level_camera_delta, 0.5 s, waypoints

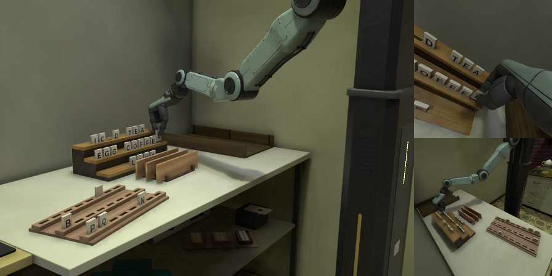R -197 361 1886, -4 100 4, -78 -5 62, 0, tips 19 43 149, 22 65 150, 8 54 78, -14 51 70. Base. Camera 477, 0 20 98, 100 -1 0

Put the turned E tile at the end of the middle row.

R499510502500500499500t501506498i501493498m500500500r500500500 B500500500
